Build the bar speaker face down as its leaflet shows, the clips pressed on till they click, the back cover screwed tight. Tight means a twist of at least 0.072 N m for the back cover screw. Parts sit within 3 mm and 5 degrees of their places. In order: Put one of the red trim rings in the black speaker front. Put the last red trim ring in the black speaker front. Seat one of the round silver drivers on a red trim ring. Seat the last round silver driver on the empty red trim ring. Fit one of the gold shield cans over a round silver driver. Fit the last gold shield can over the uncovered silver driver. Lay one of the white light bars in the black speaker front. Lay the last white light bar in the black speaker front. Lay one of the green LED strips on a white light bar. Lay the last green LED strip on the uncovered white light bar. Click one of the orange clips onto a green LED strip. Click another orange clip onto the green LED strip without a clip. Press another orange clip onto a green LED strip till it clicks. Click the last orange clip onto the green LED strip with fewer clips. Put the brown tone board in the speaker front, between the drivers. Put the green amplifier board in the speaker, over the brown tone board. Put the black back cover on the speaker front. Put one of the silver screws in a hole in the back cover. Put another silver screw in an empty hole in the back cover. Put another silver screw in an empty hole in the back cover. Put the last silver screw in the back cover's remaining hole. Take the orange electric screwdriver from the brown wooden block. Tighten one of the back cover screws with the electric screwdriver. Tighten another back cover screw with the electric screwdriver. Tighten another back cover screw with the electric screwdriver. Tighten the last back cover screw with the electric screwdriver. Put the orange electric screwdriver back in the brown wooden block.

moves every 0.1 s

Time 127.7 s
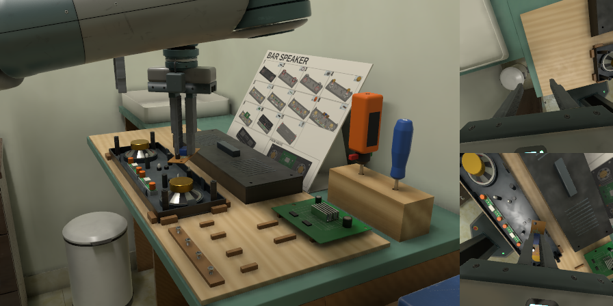C518 R475572466500600499597500477015e508496387 L416559585501600500532500405070e332505586

R484499523501474500500e496500531
R484499523501474500500
R484499523501474500500
R483500523500474500500
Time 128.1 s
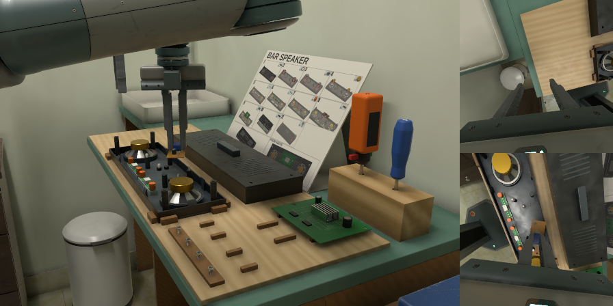C518 R470572473500600500600500506015e507495396 L416559585501600500532500405070e332505586

R484501522500474500500
R485502521500474500500
R486507519501476500500
R487514517501479500500
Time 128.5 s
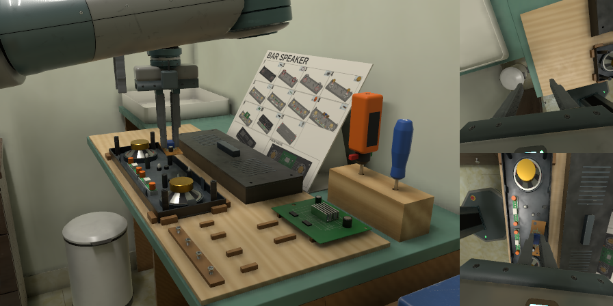C518 R466573480500600500594500533015e506497405 L416559585501600500532500405070e332505586

R490522514501485500500
R493527509500491500500
R496524505
R497516501
